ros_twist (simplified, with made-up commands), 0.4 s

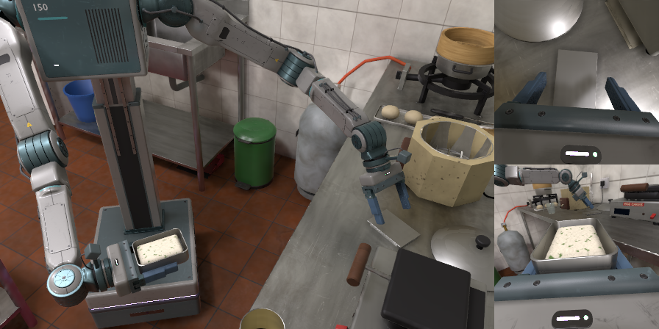R 635 176 85, -26 97 -1, 97 26 0, 75. L 562 759 53, 56 25 -79, 41 -91 0, 92. Camera 1233 258 793, -78 13 -62, 16 99 0

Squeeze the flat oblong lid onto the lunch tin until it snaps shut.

right_twist: {linear: {x: 0.000, y: 0.000, z: 0.000}, angular: {x: 0.00, y: 0.00, z: 0.00}}
right_gripper: {position: 0.065}
left_twist: {linear: {x: 0.036, y: 0.013, z: -0.050}, angular: {x: 0.00, y: 0.00, z: 0.00}}
left_gripper: {position: 0.092}
